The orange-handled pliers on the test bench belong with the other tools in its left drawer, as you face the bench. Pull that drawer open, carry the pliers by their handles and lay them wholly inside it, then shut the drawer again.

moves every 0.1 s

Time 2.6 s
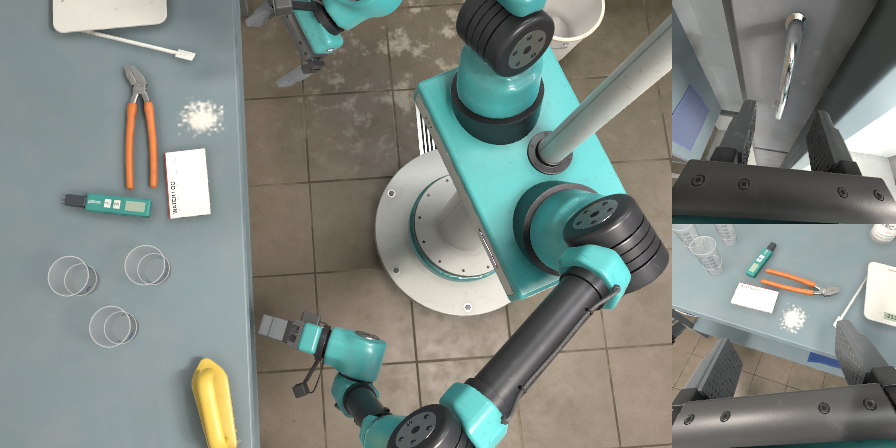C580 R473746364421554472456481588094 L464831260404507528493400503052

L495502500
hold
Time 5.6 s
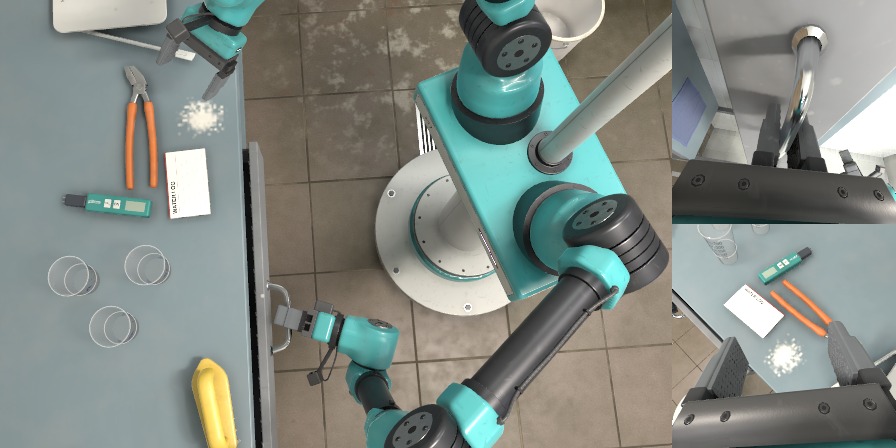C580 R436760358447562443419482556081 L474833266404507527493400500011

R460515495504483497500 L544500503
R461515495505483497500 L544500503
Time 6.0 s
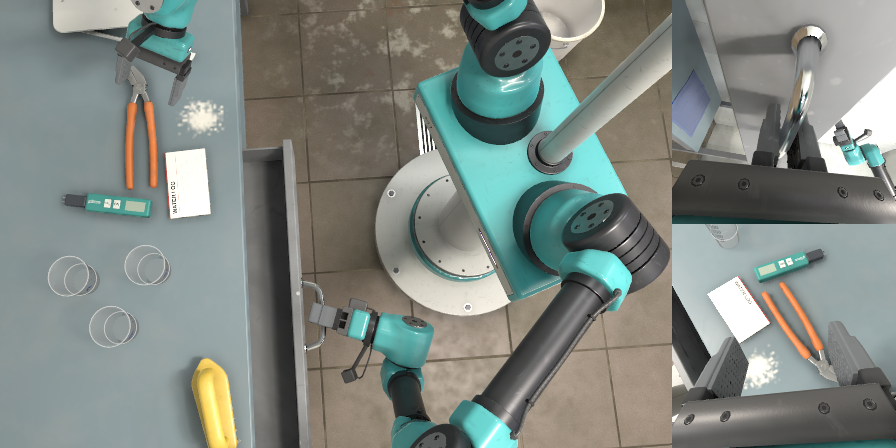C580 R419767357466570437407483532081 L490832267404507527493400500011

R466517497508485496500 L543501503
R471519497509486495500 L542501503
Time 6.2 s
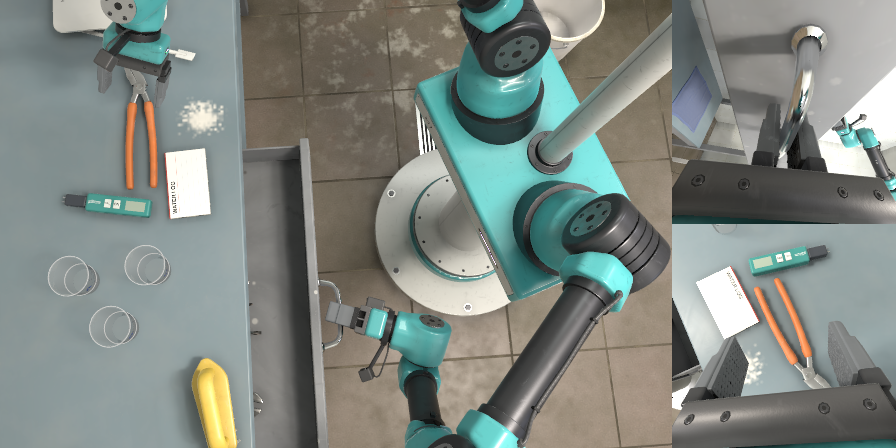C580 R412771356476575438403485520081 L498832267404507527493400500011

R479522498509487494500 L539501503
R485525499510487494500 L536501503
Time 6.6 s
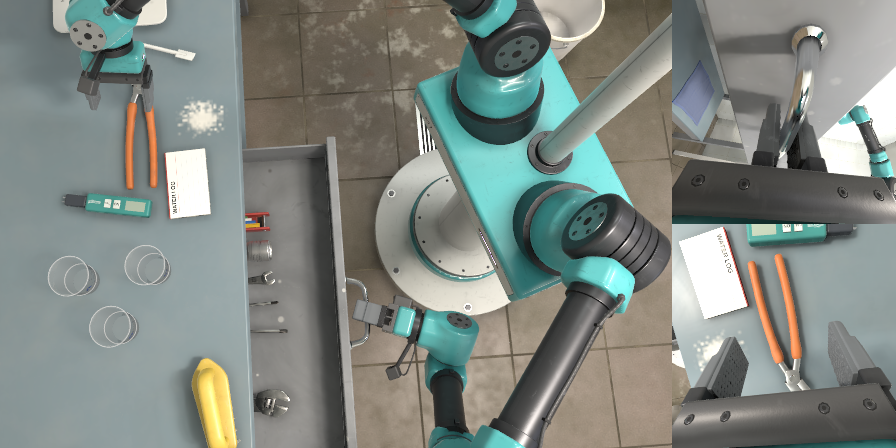C580 R406781356495584447400494500081 L511832268404507527493400500011

R498520500507493494500 L522501502
R500515500505495496500 L518501501
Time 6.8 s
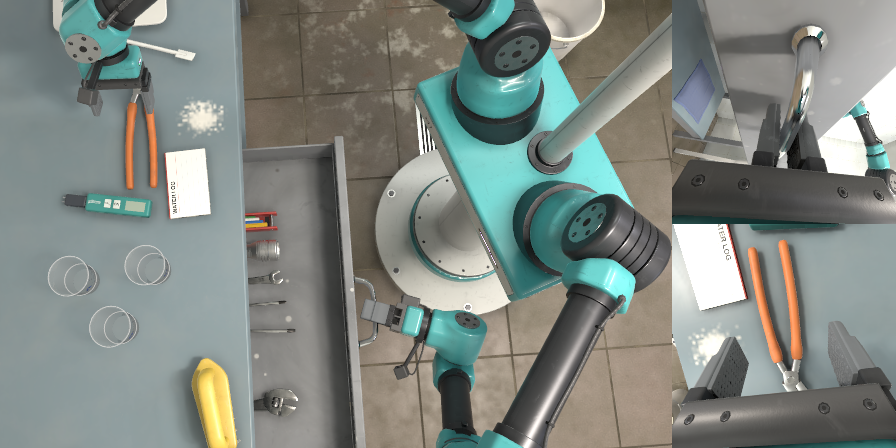C580 R406785356501587451400499495081 L514832269404507527493400500011

R501508500503497498500 L513501501
hold
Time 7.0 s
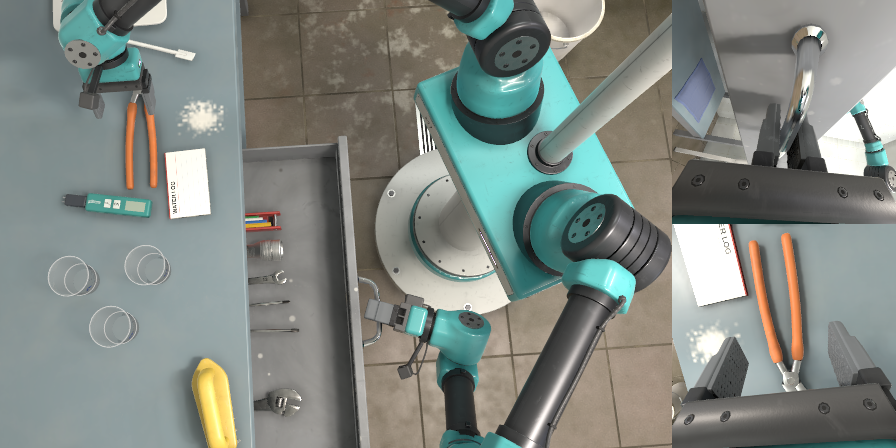C580 R406786356503588452400500493081 L516832269404507527493400500011

R501500500
hold
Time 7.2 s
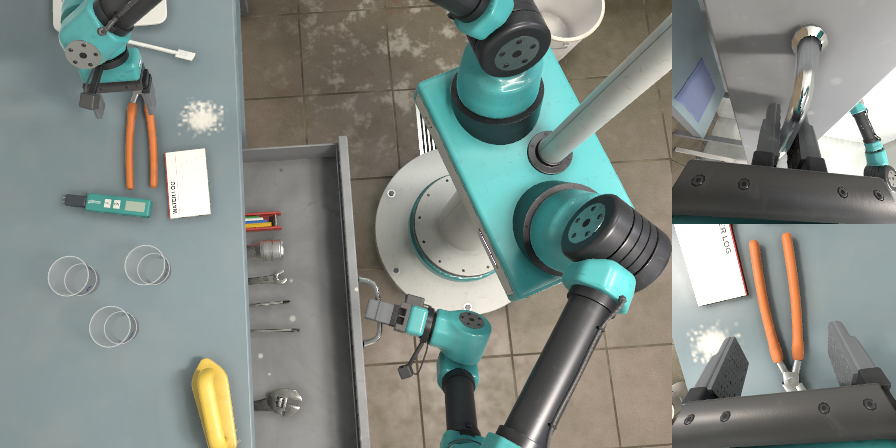C580 R406786356503588452400500493081 L516832269404507527493400500011

R500500500
R500504499500500500494
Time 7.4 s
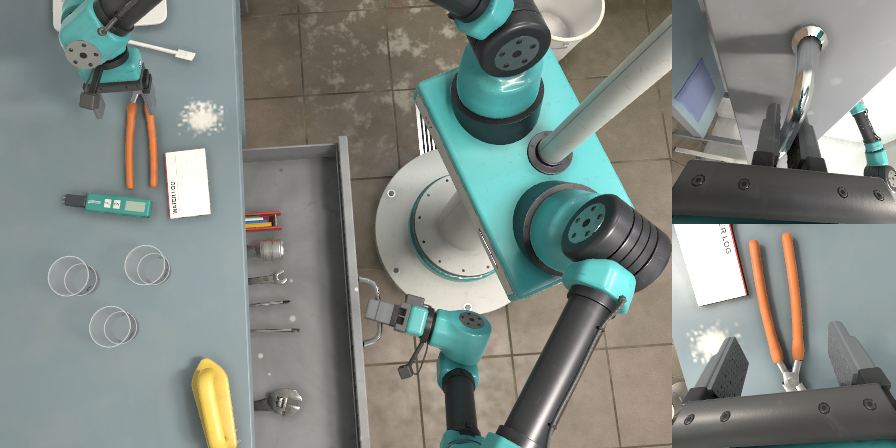C580 R406787356503588452400500493080 L516832269404507527493400500011

R502512497
R504520495500501500500
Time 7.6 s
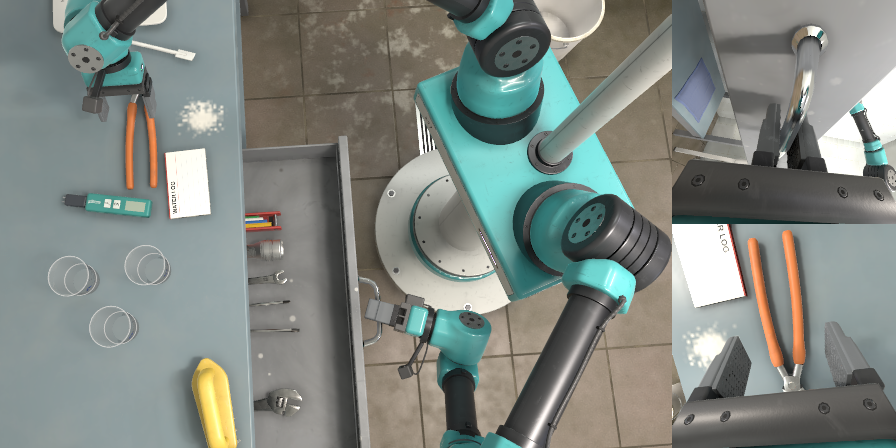C580 R407790355503588452400500493075 L516832269404507527493400500011

R505524494500502500500
R504525495
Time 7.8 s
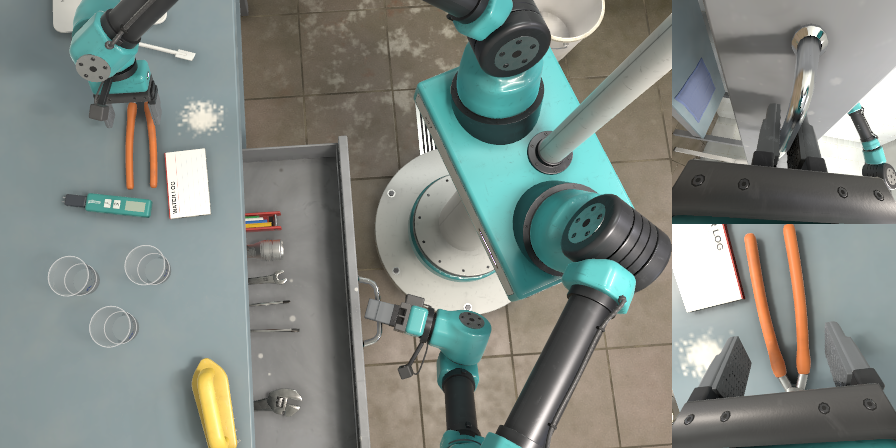C580 R408795354502588452400500495075 L516832269404507527493400500011

R502521497
R501517498
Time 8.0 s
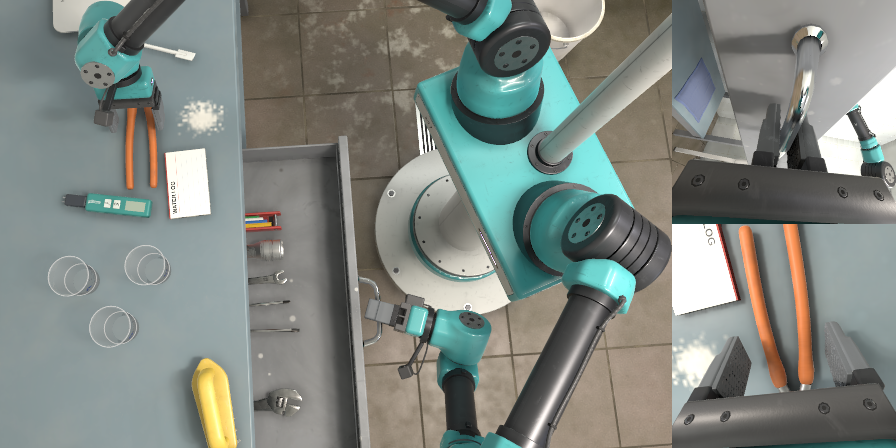C580 R408800353502588452400500495075 L516832269404507527493400500011

R501514499
R501510500
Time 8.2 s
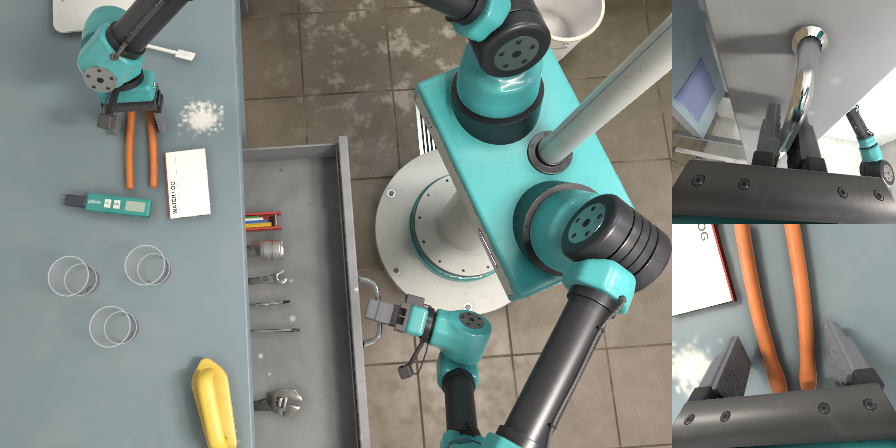C580 R408803353503588452400500495075 L516832269404507527493400500011

R500504501
hold
hold
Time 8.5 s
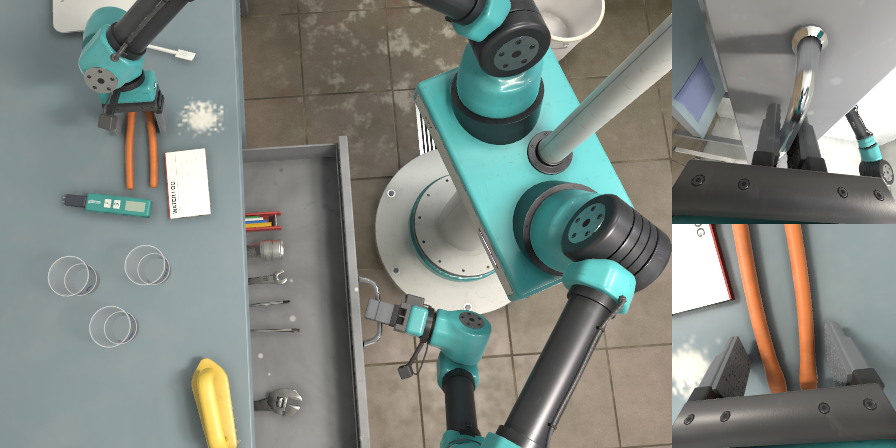C580 R408803353502588452400500495075 L516832269404507527493400500011

hold
R500500500500500500460
R500500500500500500460
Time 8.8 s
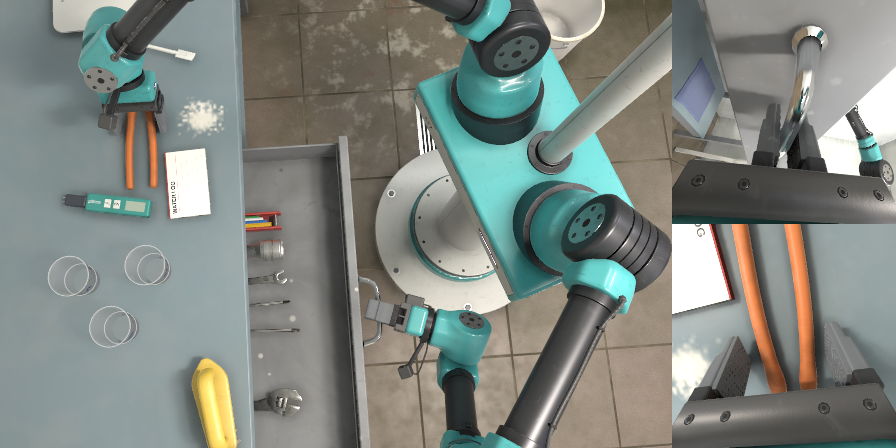C580 R408803353502588452400500495071 L516832269404507527493400500011

R500500500500500500460
R500500500500500500460
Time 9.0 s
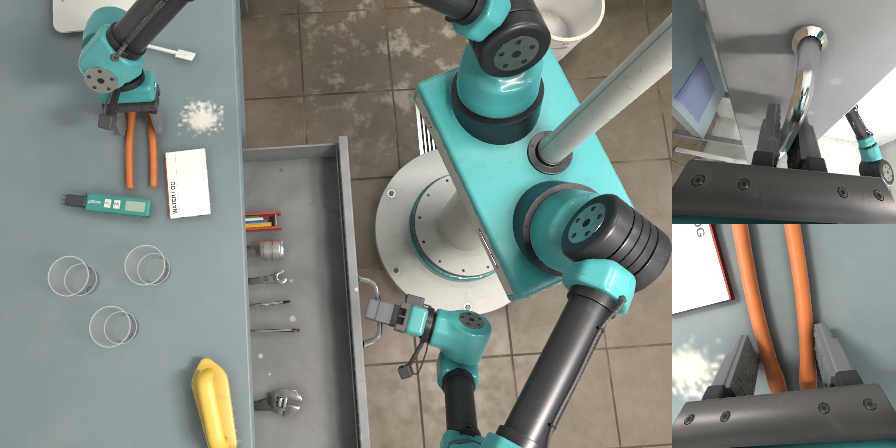C580 R408803353502588452400500495053 L516832269404507527493400500011

R500500500500500500460
R500500500500500500490
R500500500500500500490
R500500500500500500490
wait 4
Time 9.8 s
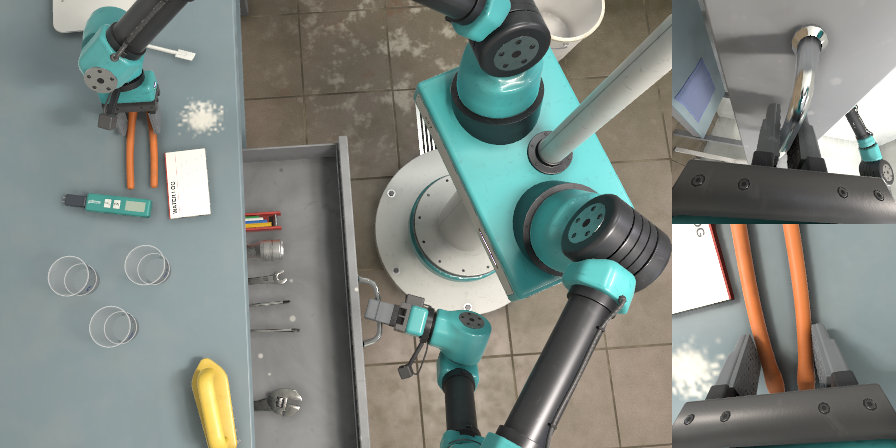C580 R408803353502588452400500495053 L516832269404507527493400500011

R500488500
R501476499
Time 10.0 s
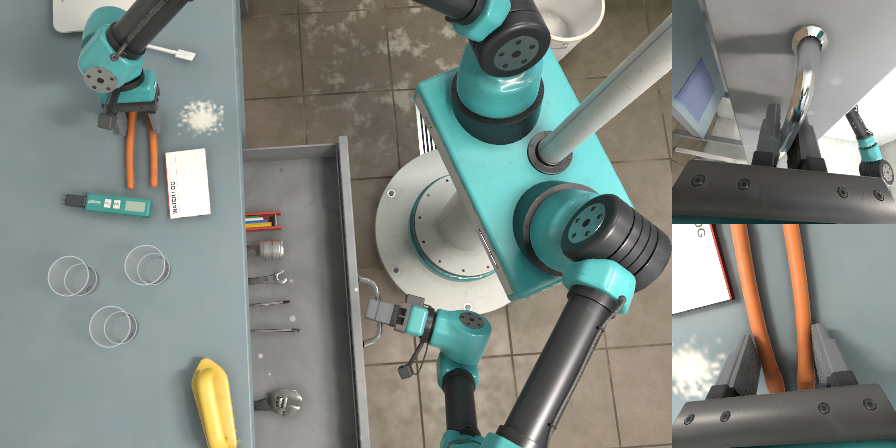C580 R408802353503588452400500495053 L516832269404507527493400500011

R507464495
R516461490500499500500
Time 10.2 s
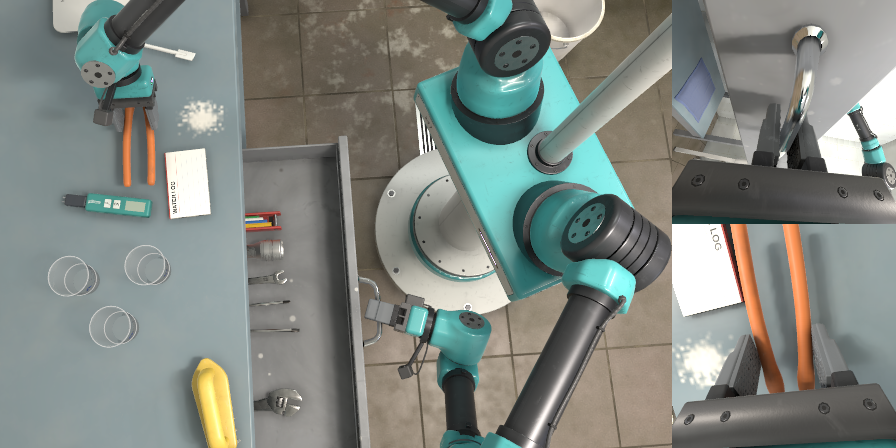C580 R409795353502588453400500495053 L516832269404506527493400500011

R529470481500498500500
R540487475500498499500
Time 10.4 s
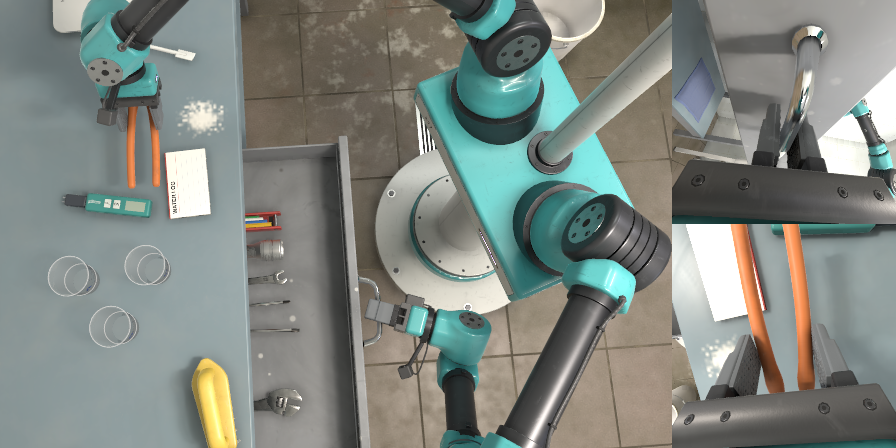C580 R415788349503588453400500493053 L516832269404506527493400500011

R545496471500498500500
R545498471500498500500
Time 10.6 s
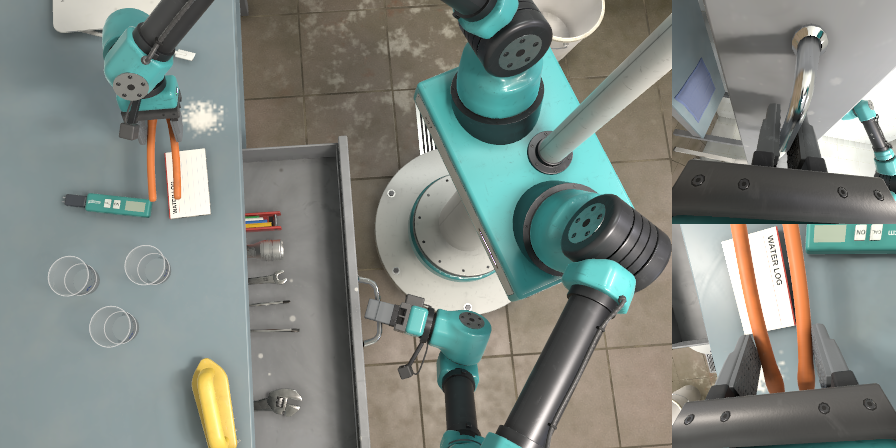C580 R425787342503588453400500492053 L516832269404506527493400500011

R545498471499498500500
R547498470499498500500
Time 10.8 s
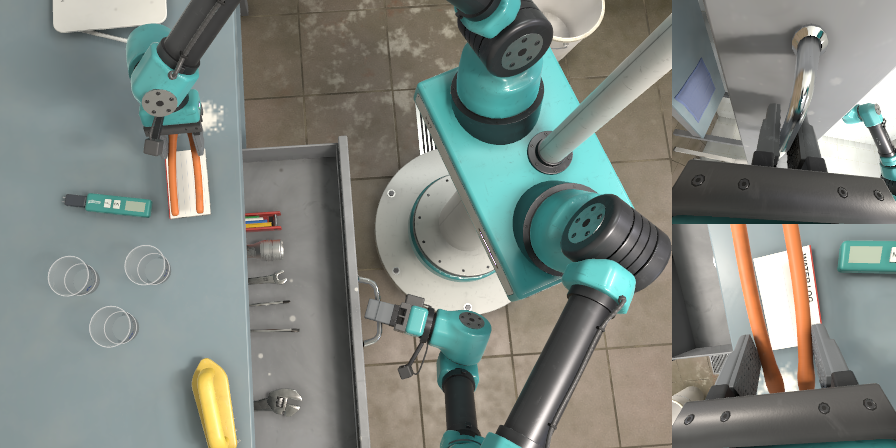C580 R435787336504588453400499491053 L516832269404506527493400500011

R546499471500498499500
R546499470500498499500
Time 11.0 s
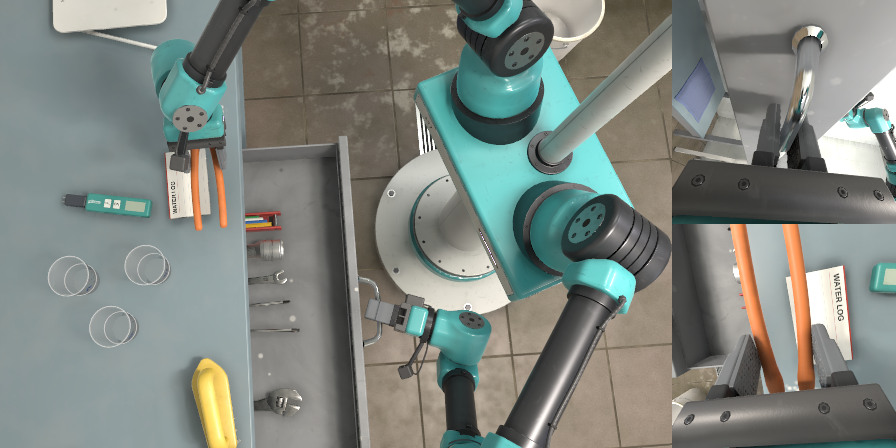C580 R445787329505588453401500489053 L516832269404506527493400500011

R545499471500498500500
R546498471
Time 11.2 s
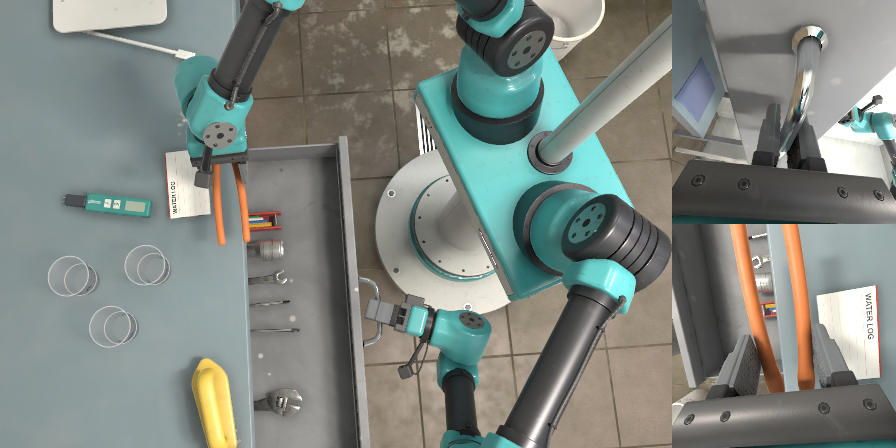C580 R454787323505588453401500488053 L516832269404506527493400500011

R546499470500498500500
R546499470
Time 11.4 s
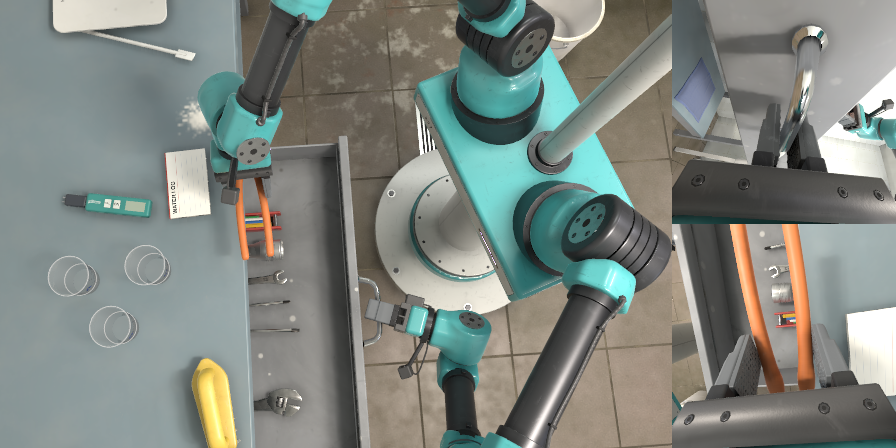C580 R464787316506588453401500487053 L516832269404506527493400500011

R545501471499498499500
R544506472499498500500
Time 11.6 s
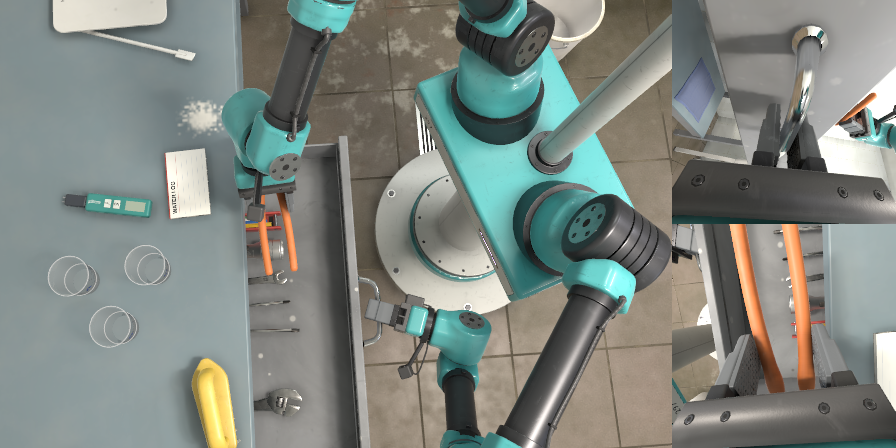C580 R474787310507588453401500486053 L516832269404506527493400500011

R540519474500498500500
R532532480500497500500
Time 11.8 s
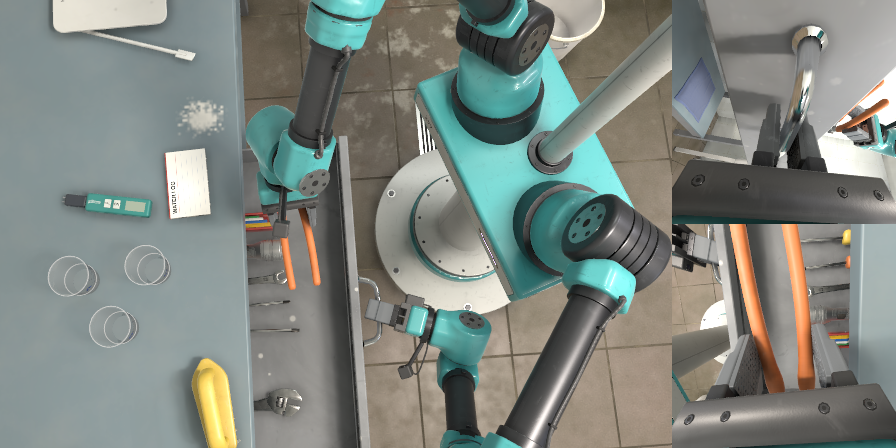C580 R483791304507588453401499484053 L516832269404506527493400500011

R521544487
R510549494500498500500
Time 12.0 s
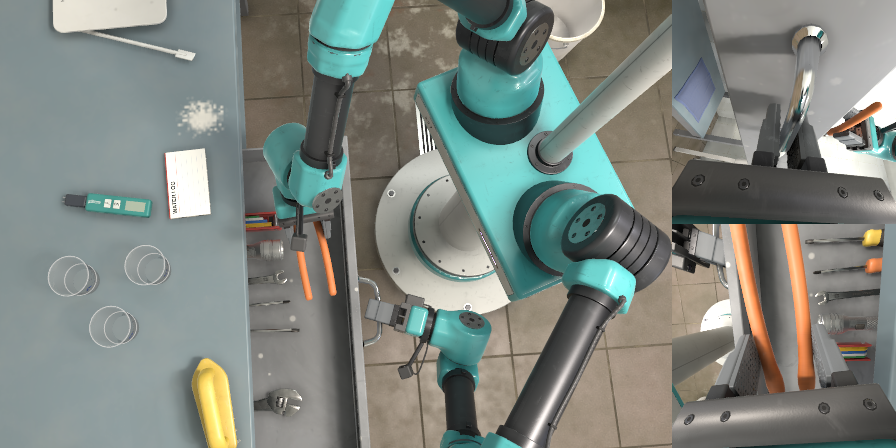C580 R488800300508588453402500482053 L516832269404506527493400500011

R503548498
R501543500
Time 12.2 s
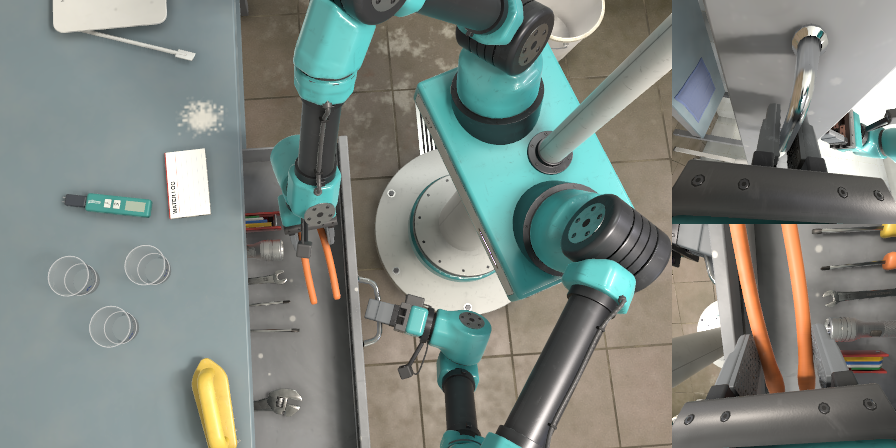C580 R489811300508588454402500481053 L516832269404506527493400500011

R500531501
R500521501
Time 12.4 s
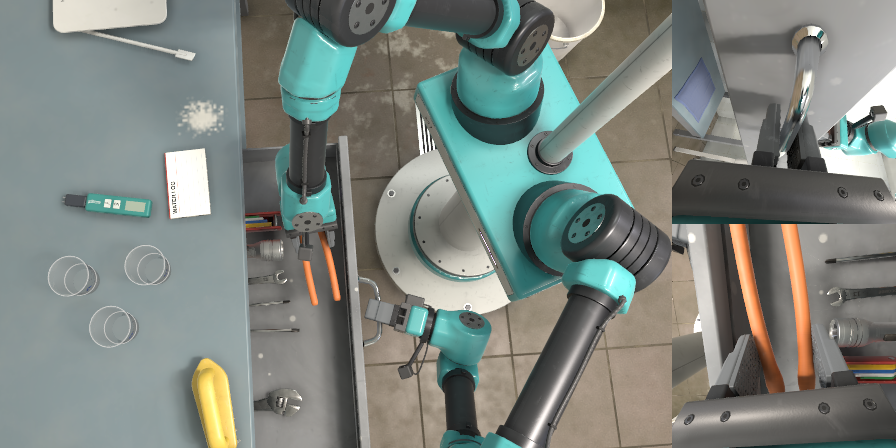C580 R489819300509588454402500481053 L516832269404506527493400500011

R500509501
R500503500
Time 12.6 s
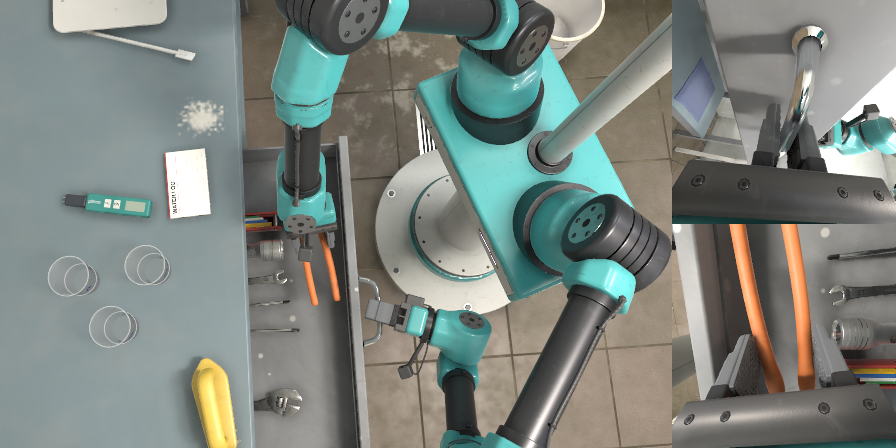C580 R489821300509588454402500481053 L516832269404506527493400500011

hold
hold
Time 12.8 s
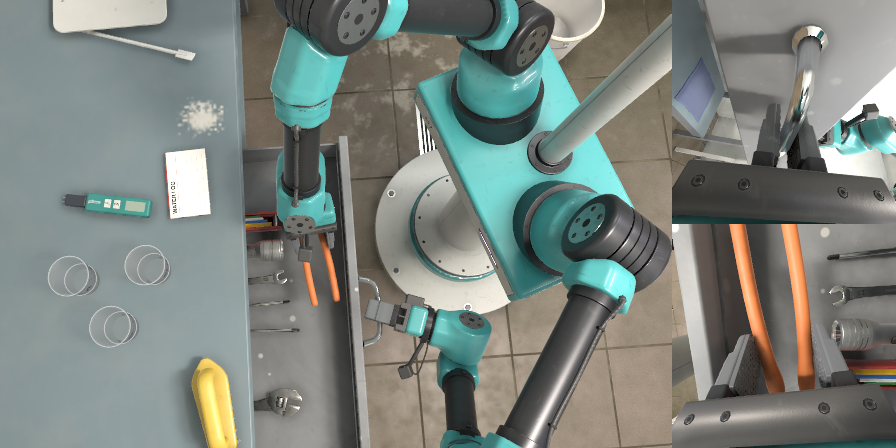C580 R489821300509588454402500481053 L516832269404506527493400500011

R500509501
R500520501
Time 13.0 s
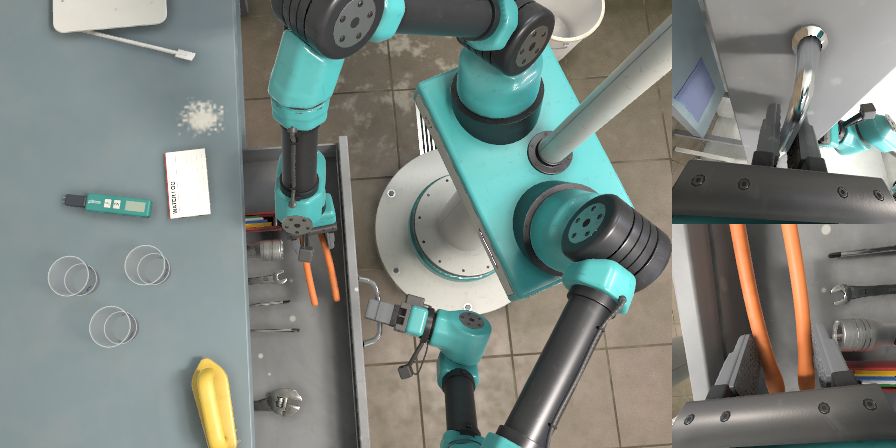C580 R489824300509588454402500481053 L516832269404506527493400500011

R500529500
R500532500
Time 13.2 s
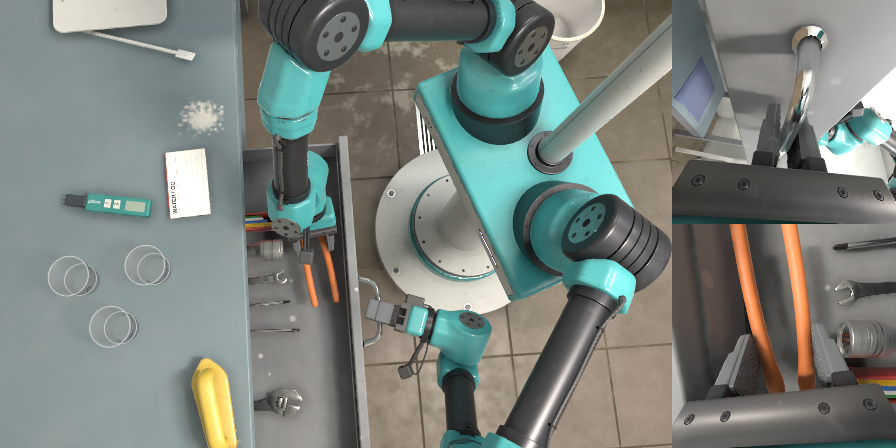C580 R489831300508588454402500481053 L516832269404506527493400500011

R500529501
R500522500
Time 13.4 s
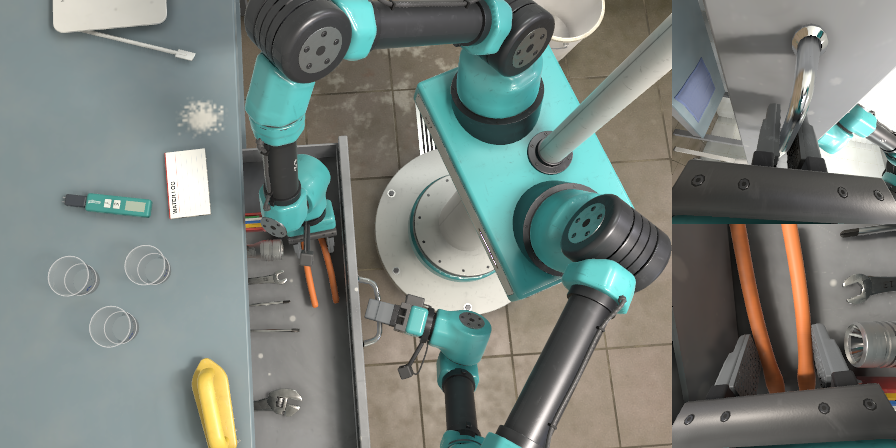C580 R489837300508588454402500481053 L516832269404506527493400500011

R501517500
R500513501
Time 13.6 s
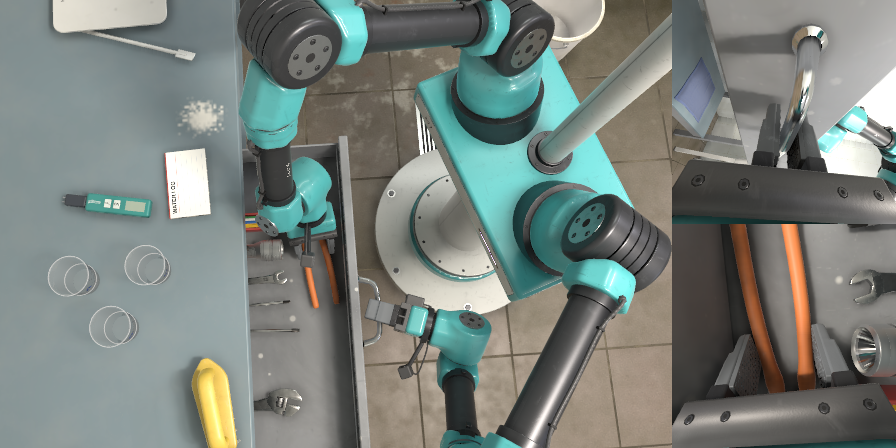C580 R489841300508588453402499481053 L516832269404506527493400500011

R500506501
hold
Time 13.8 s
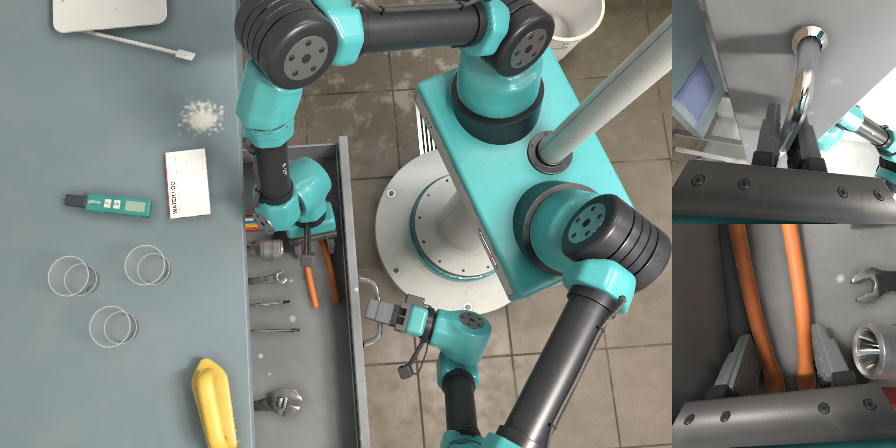C580 R489841300508588453402499481053 L516832269404506527493400500011

R500501500500500499500
hold
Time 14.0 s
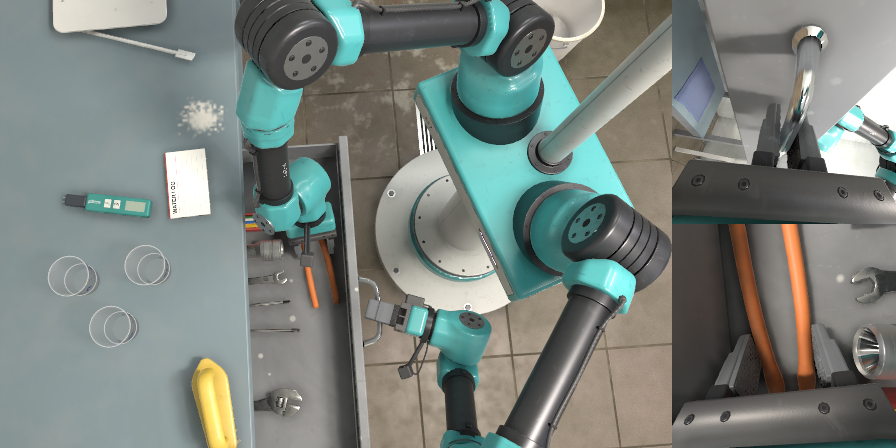C580 R489841300509588453402500481053 L516832269404506527493400500011

hold
R500499500
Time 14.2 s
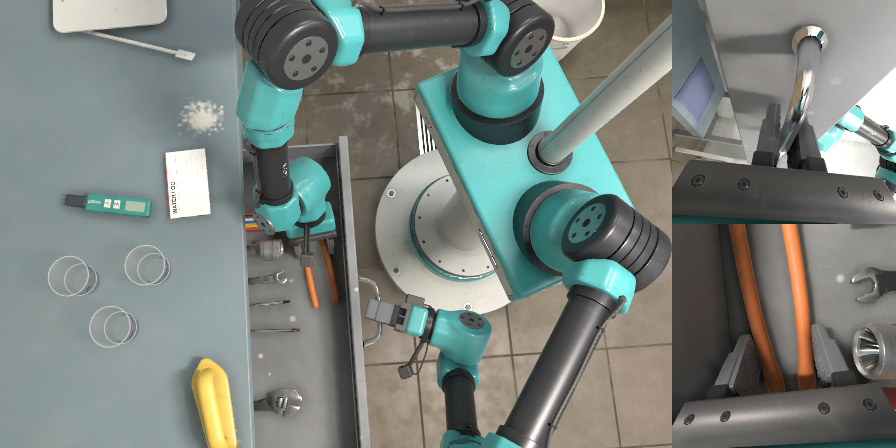C580 R489841300509588453402500481053 L516832269404506527493400500011

hold
hold
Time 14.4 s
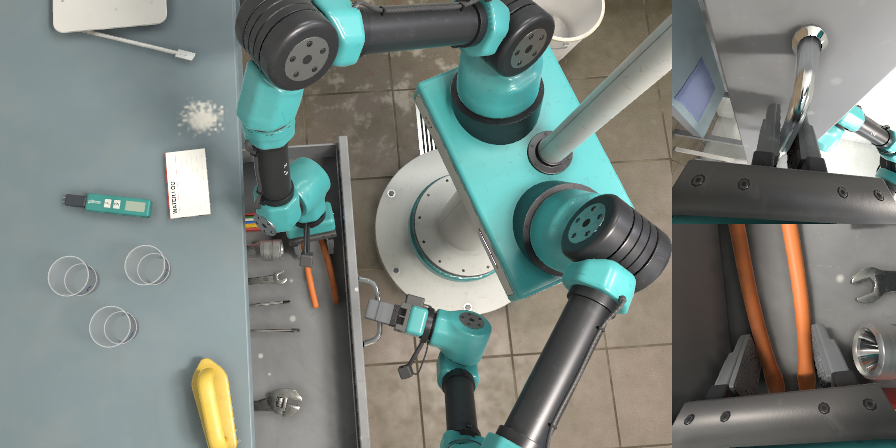C580 R489841300509588453402500481053 L516832269404506527493400500011

hold
R500500500500500500513
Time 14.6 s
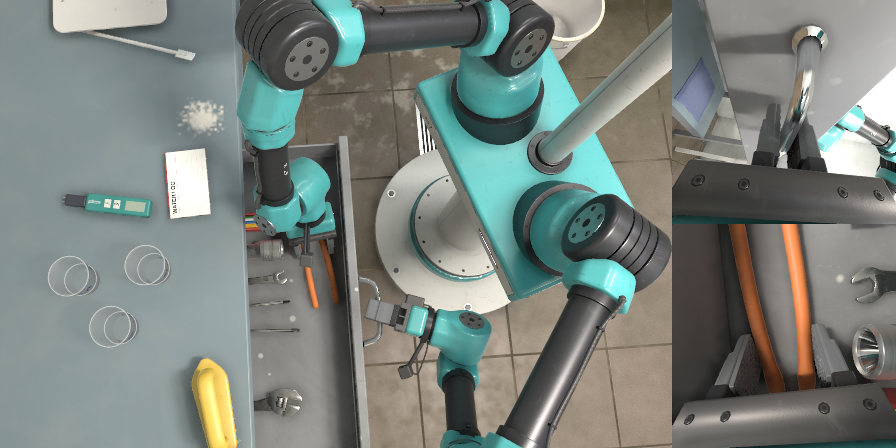C580 R489841300509588453402500481053 L516832269404506527493400500011

hold
hold
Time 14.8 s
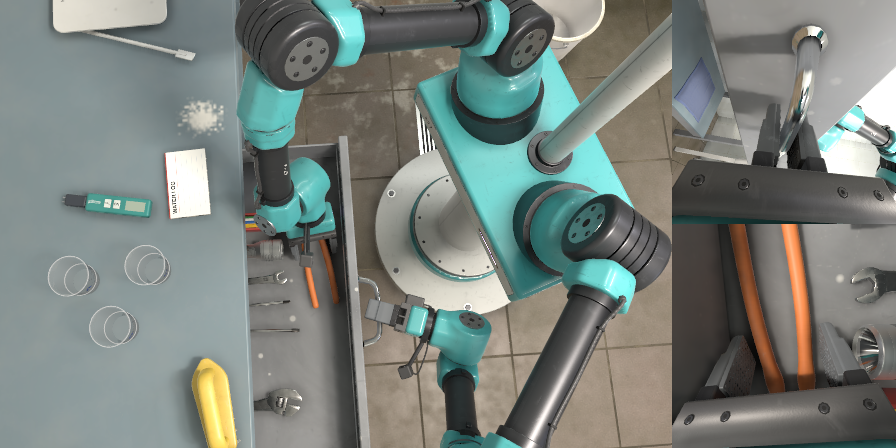C580 R489841300509588453402500481066 L516832269404506527493400500011

hold
R500499500
R500491500
